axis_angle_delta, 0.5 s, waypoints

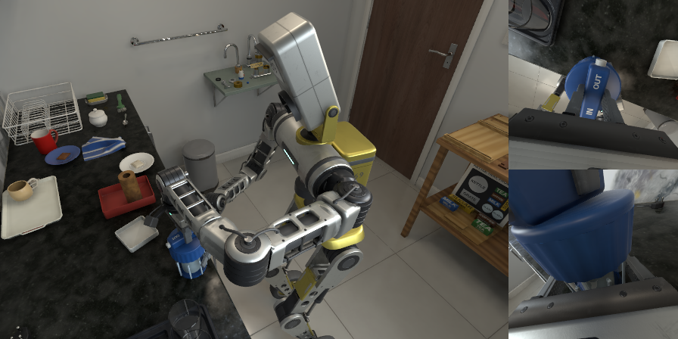R 449 51 54, 58 77 -26, 80 -60 0, 91. L 446 46 162, 0 0 -100, 37 -93 0, 31. Base. Camera 418 653 872, -23 -74 -64, -95 30 -1

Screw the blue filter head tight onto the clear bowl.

right position: 0.0 0.0 0.1; rotation: -0.02 0.03 1.00 7.0; gripper: 8.1
left position: 0.0 0.0 -0.3; rotation: 0.00 0.00 -1.00 69.4; gripper: 2.2
base: 0.0 0.0 0.0
